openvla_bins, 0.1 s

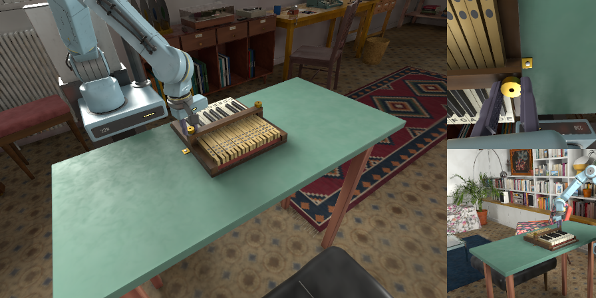R -111 -57 699, 7 77 63, -75 46 -47, 24. Base. Camera 479, -8 -77 -63

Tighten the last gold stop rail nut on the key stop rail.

128 128 128 128 128 128 70 128 128 128
